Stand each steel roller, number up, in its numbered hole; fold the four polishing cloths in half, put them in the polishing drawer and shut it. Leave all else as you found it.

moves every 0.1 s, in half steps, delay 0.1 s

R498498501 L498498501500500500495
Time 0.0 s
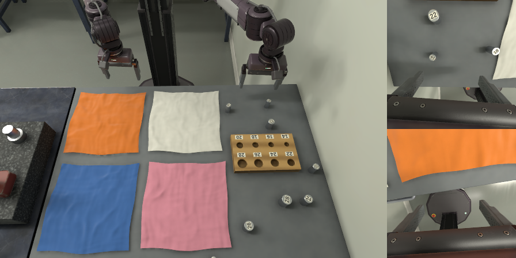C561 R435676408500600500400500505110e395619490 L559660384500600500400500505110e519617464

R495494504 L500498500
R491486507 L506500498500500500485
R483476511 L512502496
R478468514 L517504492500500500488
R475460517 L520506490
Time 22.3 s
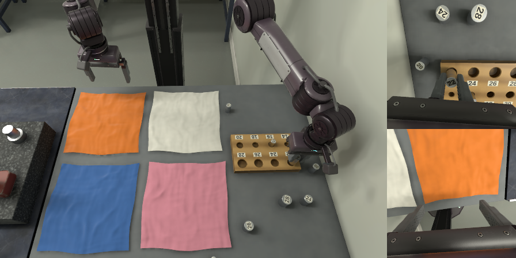C561 R433652384500600500400500505110e416617471 L580667318499600500400500506021e543600401

L497506502
L498508504
L500506503
L497504502
L497506502
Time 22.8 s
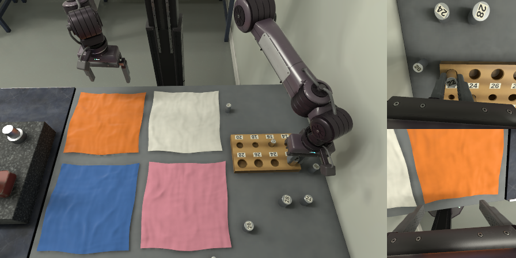C561 R433652385500600500400500505110e416617471 L580669318499600500400499506021e543599400

L497508502
L500506503
L500504503
L497504502
L497504502
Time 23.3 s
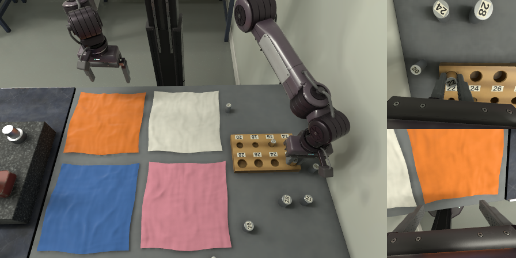C561 R433652385500600500400500505110e416617471 L580672318499600500400499506021e544598400

L500504503
L500506503
L498496501
hold
hold
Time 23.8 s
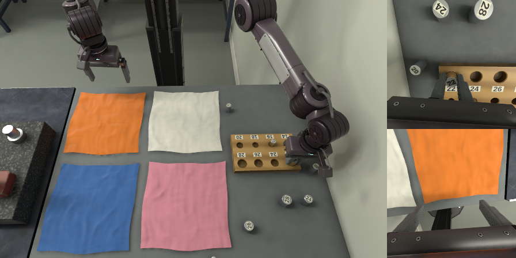C561 R433653385500600500400500505110e416617471 L580672318499600500400499506021e544598399

hold
hold
hold
L498498504499500498521
hold
hold
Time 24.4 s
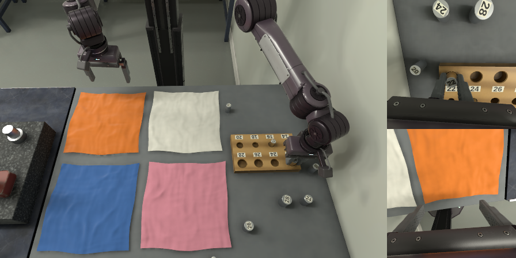C561 R433652384500600500400500505110e416617471 L580672318500600500400500506021e544598400

hold
hold
hold
hold
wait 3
L497496502
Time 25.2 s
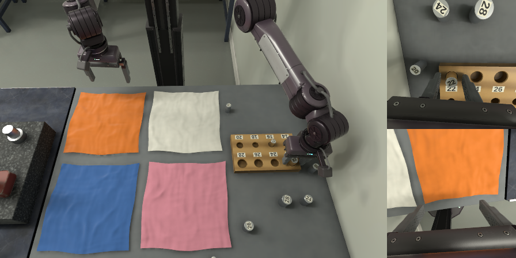C561 R433652385500600500400500505110e416617471 L580672318500600500400500506042e544599400

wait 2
L497486502500498500500
L497474502500494500500
L498460504497488500500
L498454501494486499500
L503464500493480498500
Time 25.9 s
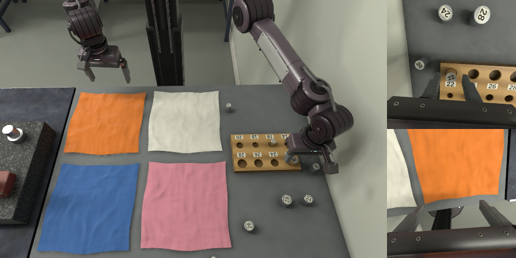C561 R433652384500600500400500505110e416617471 L580666318500600498400500499042e543600401

L506478498493476498500
L508490497493472495500
L509496498493470495500
L507496499493470495500
L509494498493470495500
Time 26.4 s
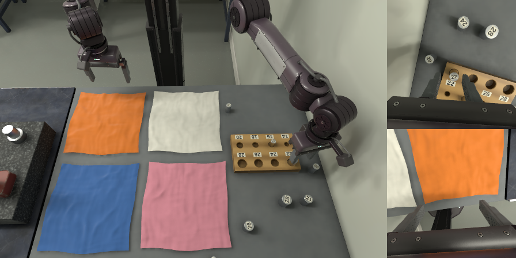C561 R433652384500600500400500505110e416617471 L583662317505600492404503474042e541602403

L509496498491470495500
L509496498491470495500
L506496498493470495500
L509496498493470495500
L509496498493470495500
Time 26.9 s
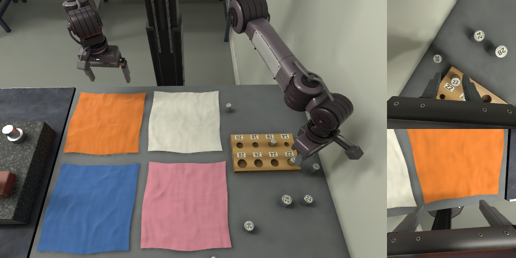C561 R433652385500600500400500505110e416617471 L585662316512599488414504449042e540603404

L509496498493470495500
L509494498491470495500
L510494500491470495500
L508496501493470495500
L509496498493470495500
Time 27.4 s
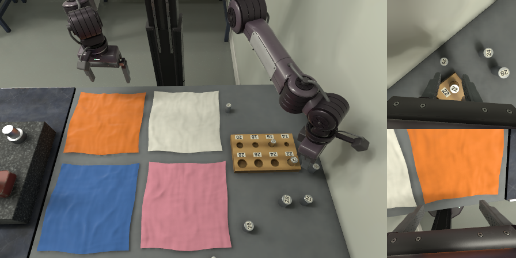C561 R433652385500600500400500505110e416617471 L588661315521597485435503424042e540603404

L509496498493470495500
L508498501493470495500
L510502503495470494500
L510504503497468492500
L508506501498468491500
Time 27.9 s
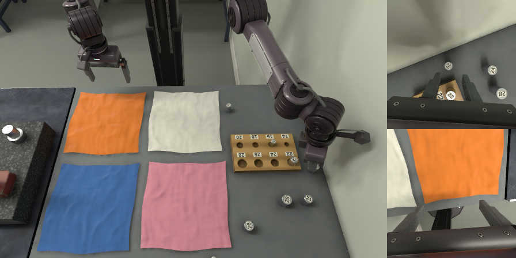C561 R433652384500600500400500505110e416617471 L591662314530595488460501408042e539601401

L508508501498470491500
L508508501498470491500
L508508504499470493500
L508506504498472494500
L508510504497476492500
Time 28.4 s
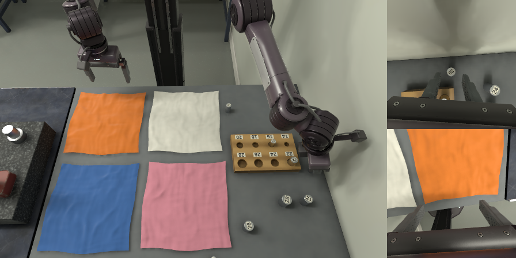C561 R433652384500600500400500505110e416617471 L595665314539592497489502401042e539594393

L508524504498482494500
L507534502500490497497
L506532501499496498497e516460478
L505524506498498501497
L500512510498500501497
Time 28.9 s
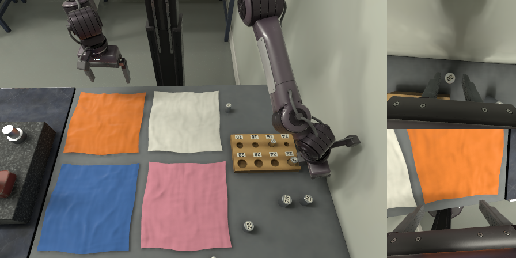C561 R433652384500600500400500505110e416617471 L597673313543590501501501400042e542583386

L498498507500500500500
hold
hold
hold
hold
L498496507
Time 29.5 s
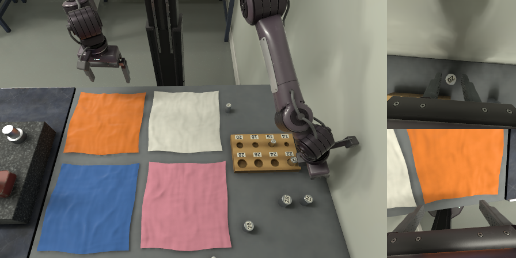C561 R433652384500600500400500505110e416617471 L597674313542591501502501400039e543581385

L498496507500500500469
hold
hold
hold
hold
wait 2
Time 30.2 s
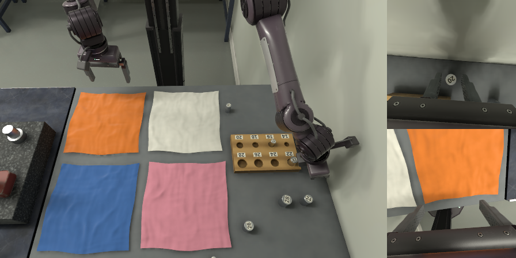C561 R433652384500600500400500505110e416617471 L598674314542591502502501400039e543581385

hold
hold
hold
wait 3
L495482504499502498500e493514508
L495470504e490528516
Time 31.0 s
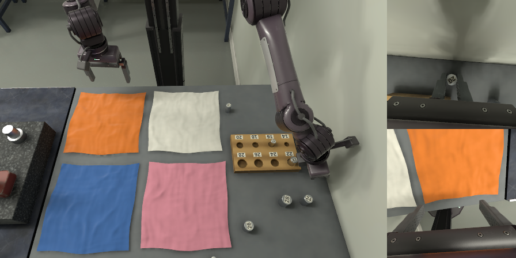C561 R433652384500600500400500505110e416617471 L598674314542591502502501400019e543581385

L495456507498502501500e490538523
L493444508498504501500
L486438508499510498500
L479442509499516498500
L470464511499524498500
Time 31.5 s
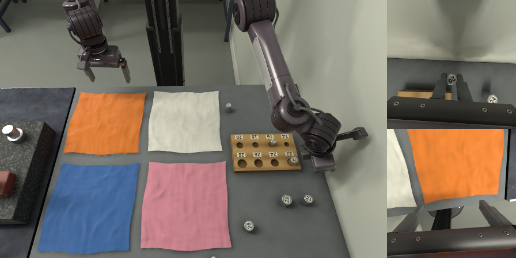C561 R433652384500600500400500505110e416617471 L596663314542591498496500400019e540593393

L464486513500530500500
L461496515502532499500
L461496515500532500500
L461498515500532500500
L461498515500532500500
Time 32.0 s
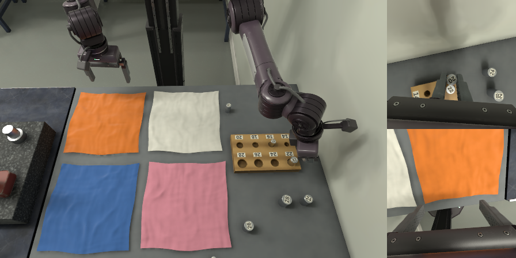C561 R433652384500600500400500505110e416617471 L587659317540591487469500405019e539605406

L460498514500532500500
L460496514500532500500
L461496515499532498500
L460498516499532498500
L460498516500532500500
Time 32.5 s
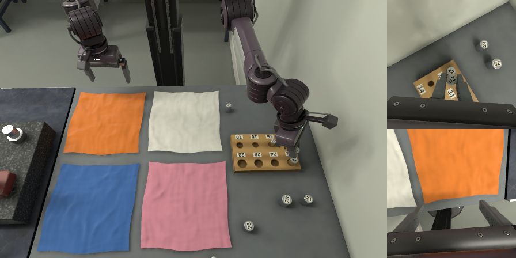C561 R433652384500600500400500505110e416617471 L576659321534591475441500419019e535613419

L461496515500532500500
L461498515500532500500
L458498515500532500500
L460498516500532500500
L460498516500532500500
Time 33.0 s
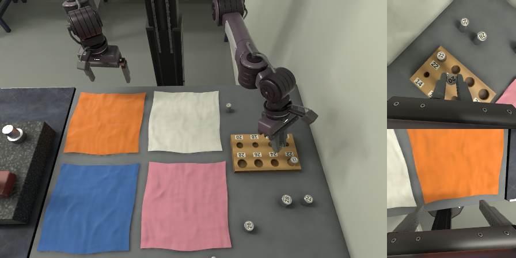C561 R433652385500600500400500505110e416617471 L567659324526591466421500439019e529617429

L460498516500532500500
L457498516500532500500
L457498516500532500500
L460498516500532500500
L460498516498532501500
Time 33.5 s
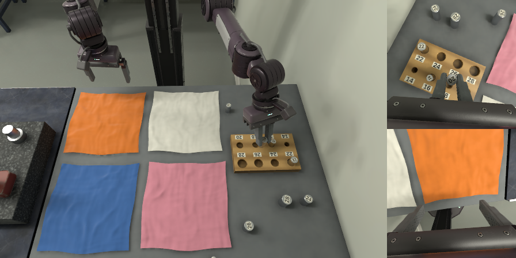C561 R433652385500600500400500505110e416617470 L554659329513591460405500469019e521618437

L460498516498530501500
L461498518500530500500
L465500517500528500500
L471512512500522500500
L479524509500516500500e497500510
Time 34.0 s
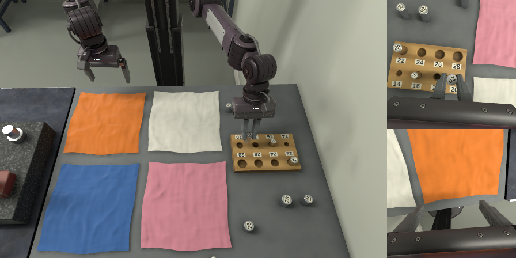C561 R433652385500600500400500505110e416617470 L544659333500590457400500498019e511618441

L489528506500508500500
L498524504
L497514502
hold
hold
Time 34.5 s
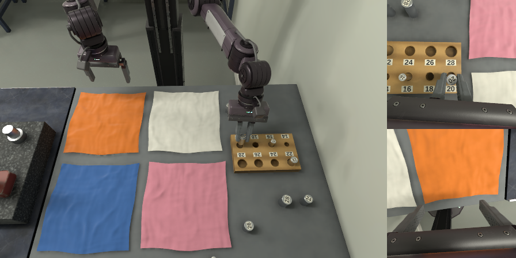C561 R433652384500600500400500505110e416617470 L541665334497590458400500506019e511618443

hold
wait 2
L501498502
L503498500
hold
hold
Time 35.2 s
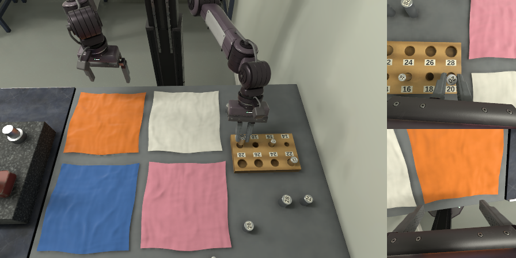C561 R433652385500600500400500505110e416617470 L541665334497591458400500506019e511618442

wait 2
L500500503
L500502503
L498502501
L498504501
L498506501
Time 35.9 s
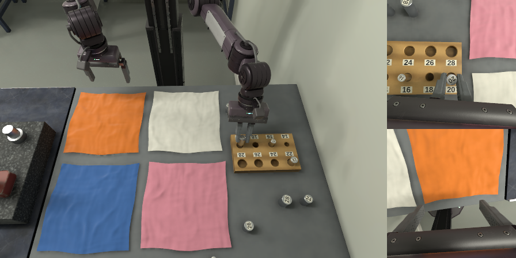C561 R433652385500600500400500505110e416617470 L541666334497591458400500506019e511618442

L498506501
L498506501
L498506501499500498500
L500508503
L500508503
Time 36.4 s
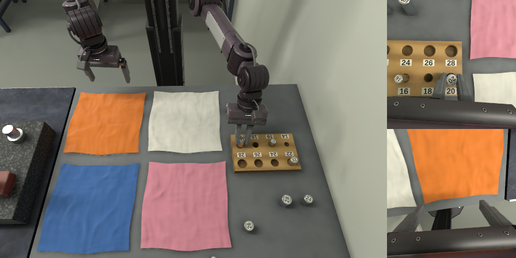C561 R433652384500600500400500505110e416617470 L541669333498590457400500506019e512618442

L500508503
L500508503
L500508503
L500508503
L500506503502500499500
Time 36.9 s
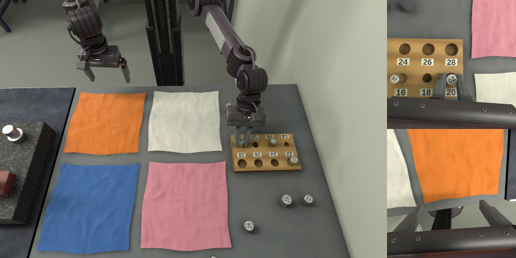C561 R433652384500600500400500505110e416617470 L541672333498590457400500506019e512618443

L500506503
L500504503
L500506503
hold
L500498503
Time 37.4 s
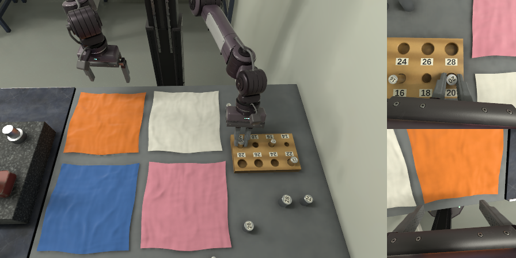C561 R433652385500600500400500505110e416617470 L541672333498590457400501506019e512618442

hold
hold
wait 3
L500500503500500500519
hold
hold
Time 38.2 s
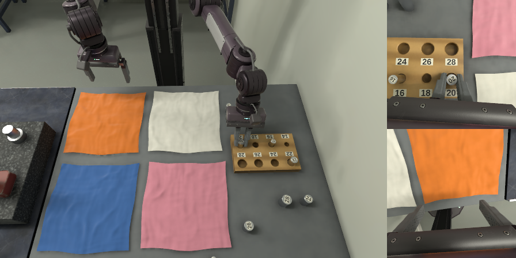C561 R433652385500600500400500505110e416617470 L541672333498590457400501506019e512618443

hold
hold
hold
hold
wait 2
Le524502504
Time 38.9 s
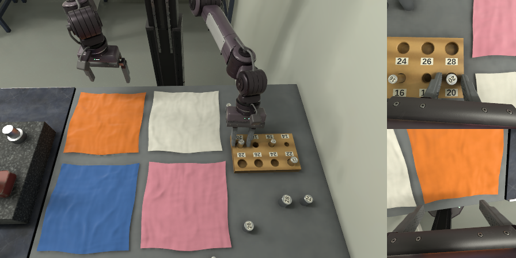C561 R433652385500600500400500505110e416617470 L541673334498591458400501506038e512618443

Le545504508
Le552504508
Le552502505
L500498503e552500502
Le553498499
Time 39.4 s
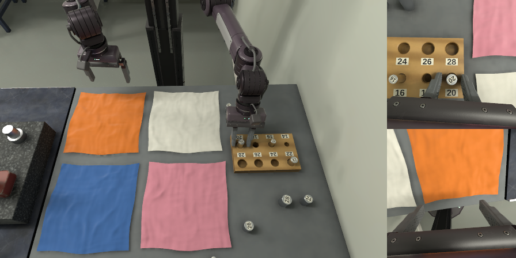C561 R433652385500600500400500505110e416617470 L541673334499591458400501506038e523619445

Le554496498
L500492503e535496496
L499484506e508498497
L498472507e490502497
L496464508e482502496
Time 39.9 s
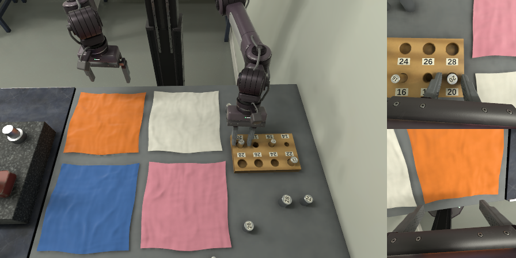C561 R433652384500600500400500505110e416617470 L541671334498591458400501506038e533618445

L495460517501500502500e477502503
L493460531
L491474547
L488490560
L488498565
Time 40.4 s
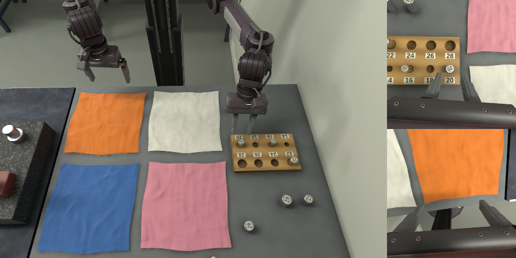C561 R433652384500600500400500505110e416617470 L540662340498591458400500506038e527619450

L486500567
L486500567
L486500567
L486502567
L487504564
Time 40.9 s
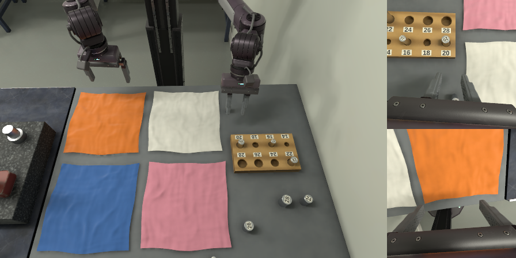C561 R433652385500600500400500505110e416617470 L537662359498591458400500506038e523616468

L489518551
L493534533
L496542518
L498538507
L500530503
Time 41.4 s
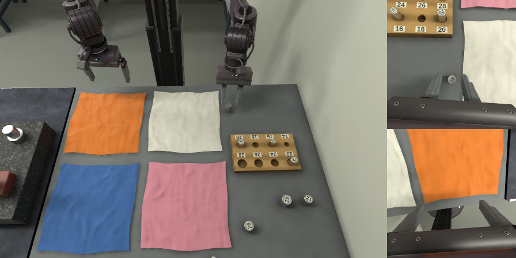C561 R433652385500600500400500505110e416617470 L534669370498591458400500506038e528611481

L498522501
hold
L498502501
hold
hold
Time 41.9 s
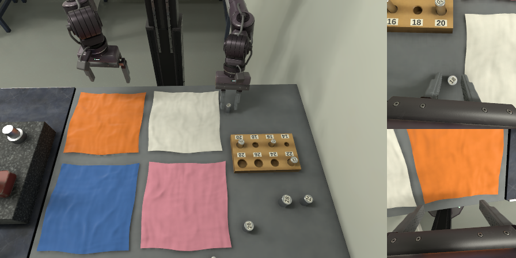C561 R433652385500600500400500505110e416617470 L534674370498591458400500506038e530610481

L500498503498500501469
hold
hold
hold
hold
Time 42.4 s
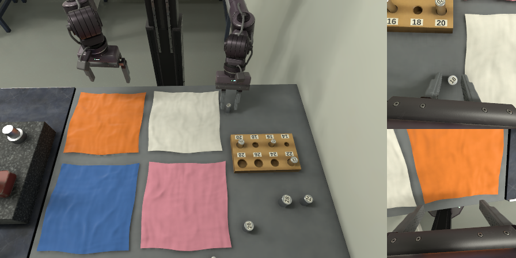C561 R433652385500600500400500505110e416617470 L534674370497591458400499506038e530610481

hold
hold
hold
L498490501
L498480501
L498468501
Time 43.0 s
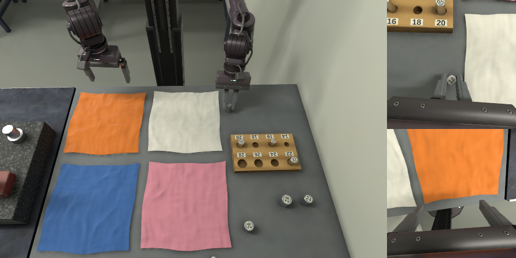C561 R433652385500600500400500505110e416617470 L534673370497591458400499506017e530610481

L500460500499500498500
L500452497
L505448491502500499500
L515460470
L525478450
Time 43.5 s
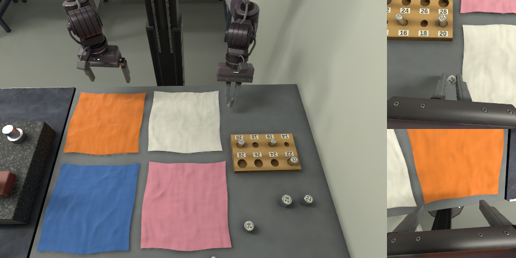C561 R433652385500600500400500505110e416617470 L535664370498591458400500506017e524612479

L530492441
L533496441
L534496443
L532496444
L531498443
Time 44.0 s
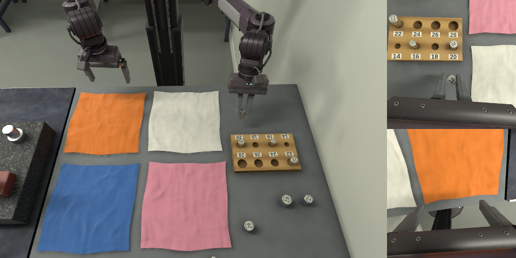C561 R433652384500600500400500505110e416617470 L543660353498591458400500506017e520618458

L531498443
L530498444
L526500449
L520510464
L513518477
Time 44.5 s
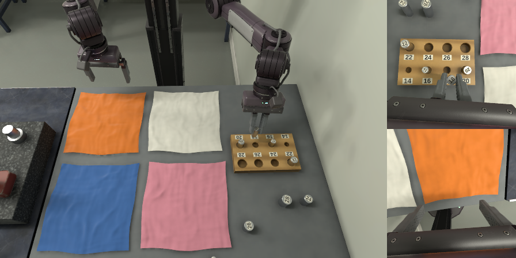C561 R433652384500600500400500505110e416617470 L552660337498591459400500506017e527619441

L505520491
L500516500
L498508504
hold
L498498501
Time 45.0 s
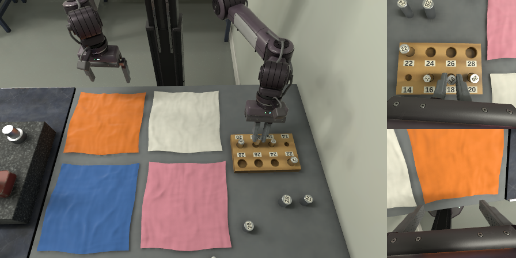C561 R433652385500600500400500505110e416617471 L554665334498591458400500506017e532618440

hold
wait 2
L497500502
L497502502
L500502503
L500504503
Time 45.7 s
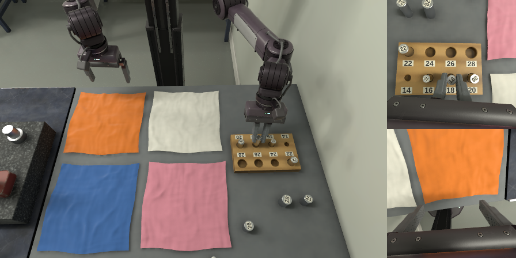C561 R433652385500600500400500505110e416617470 L554666334498591458400500506017e532618440

L498506501497500500500
L498506501
L500508503
L498508504
L497508502
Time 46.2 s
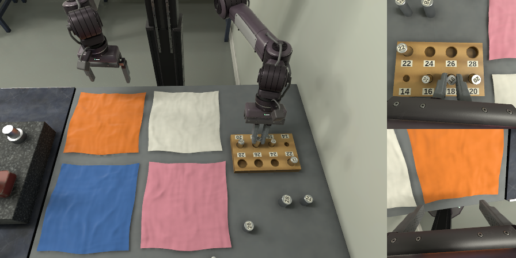C561 R433652385500600500400500505110e416617470 L554668333498590457400500506017e533618442

L498506501
L500506503
L498506504
L497508502
L498508501
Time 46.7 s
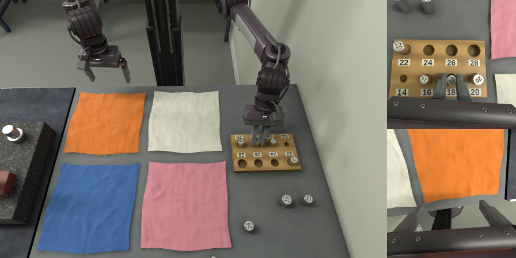C561 R433652384500600500400500505110e416617470 L554671334498590457400500506017e534618442

L500506503
L498502501
L498504501
L498506501
L498498501
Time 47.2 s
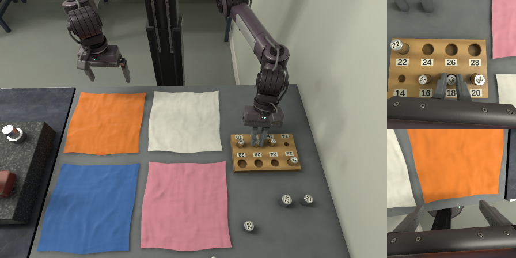C561 R433652385500600500400500505110e416617470 L554672333498590457400501506017e535618442

hold
hold
hold
hold
hold
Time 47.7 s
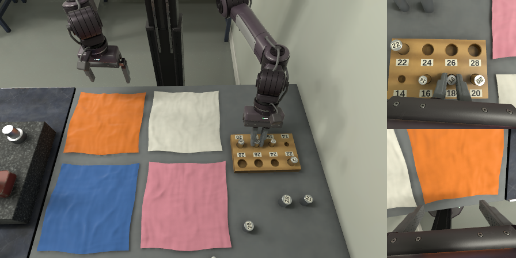C561 R433652384500600500400500505110e416617470 L554672333498590457400500506017e535618442

L498498504500500500516
hold
hold
hold
hold
hold
